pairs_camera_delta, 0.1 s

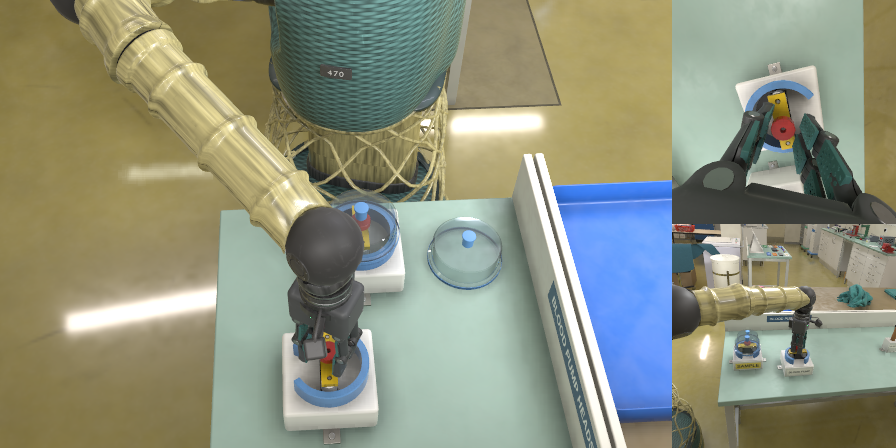R -11 165 1062, 0 61 79, -90 -35 27, 37. Camera 1065, 0 -61 -80

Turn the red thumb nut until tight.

position x=+0 y=+1 z=+0 rotation rx=-0.1 ry=-14.5 rz=-19.1
